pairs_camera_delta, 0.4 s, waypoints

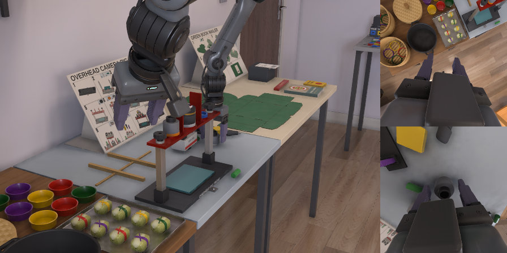R 85 38 1796, 0 94 35, 87 17 -46, 70. L -93 -15 845, -24 59 77, 90 -15 40, 50. Base. Camera 1480, 0 -93 -35

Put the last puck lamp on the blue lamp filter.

R: position x=+0 y=+0 z=+0 rotation rx=+0.6 ry=+0.4 rz=-0.3 grip=-31 | L: position x=+0 y=+0 z=+0 | base forward=+0 left=+0 turn_left=+0.0
